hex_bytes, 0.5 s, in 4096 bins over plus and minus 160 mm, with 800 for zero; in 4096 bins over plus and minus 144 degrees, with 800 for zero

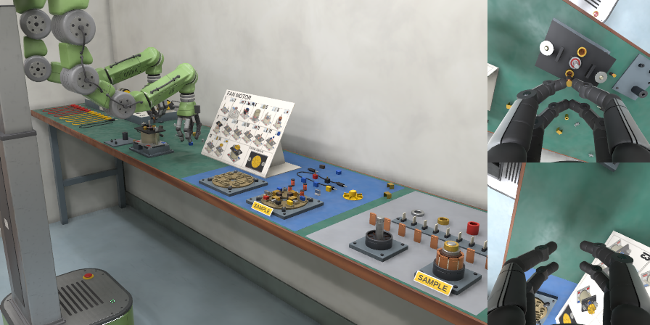R -229 533 2017, 0 100 0, 42 0 91, 33, tips 19 -25 146, 18 25 146, -18 25 147, -18 -25 147. L -394 489 2230, 0 100 -1, -91 0 42, 4, tips 19 10 146, 18 -10 146, -18 -4 145, -18 6 145. Base. Camera 641, 0 30 95, 100 2 0

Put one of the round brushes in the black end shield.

800800800800800800BBE80080080080080080080080080080080080083280981E800800800FFF800800800800800800800800800800800800800800800
